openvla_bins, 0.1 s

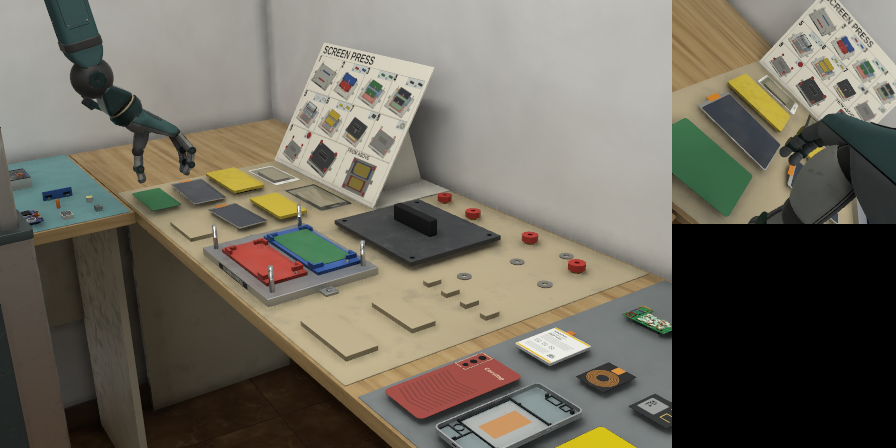R -342 -104 1624, 5 93 37, 85 -23 47, 72, tips 15 3 124, 21 91 125, 4 90 125. Base. Camera 568, -3 -93 -36

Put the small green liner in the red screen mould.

128 128 128 128 128 128 192 128 128 128 128 128 128 128 128 128 143 128 128
